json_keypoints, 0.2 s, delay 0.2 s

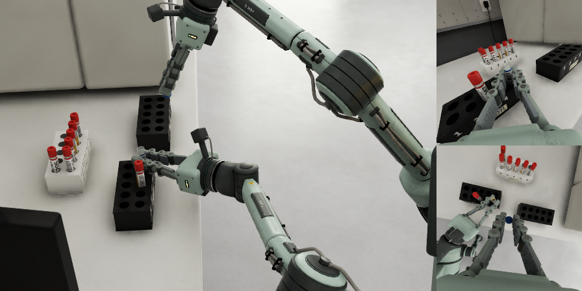R 592 -457 211, 42 0 -91, 0 -100 0, 16. L 650 -394 69, 83 -54 -14, -55 -84 0, 14. Camera 509 713 927, -1 -80 -60, -100 4 -4
{"right": {"points": [541.5, -456.6, 319.6, 592.2, -438.9, 210.8, 592.2, -474.4, 210.8]}, "left": {"points": [551.0, -328.9, 85.9, 641.3, -407.9, 69.0, 659.7, -379.7, 69.0]}}

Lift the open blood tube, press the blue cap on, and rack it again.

{"right": {"points": [560.3, -437.8, 318.2, 611.1, -427.8, 209.4, 611.1, -447.8, 209.4]}, "left": {"points": [551.1, -328.7, 103.2, 645.2, -402.0, 86.2, 656.1, -385.2, 86.2]}}
